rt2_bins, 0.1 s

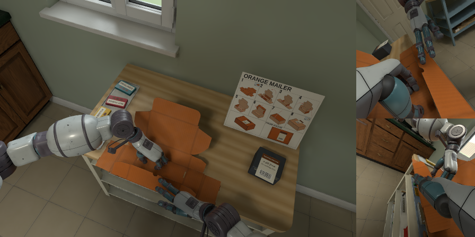R 477 -137 829, 4 11 -99, 41 91 12, 37, tips 73 128 91, 38 177 120, 6 194 121. L 612 48 843, 1 0 -100, -2 100 0, 38, tips 21 -28 153, 30 -86 155, 6 -87 154. Base. Camera 224 -156 1823, 55 15 -82, 34 -94 6

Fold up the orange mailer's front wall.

0 128 128 128 127 128 128 177 128 128 128 128 128 128 128 127 129 128 128 128 128 128 128 179 128 128 128 128 128 128 128 128 128 128 128 128
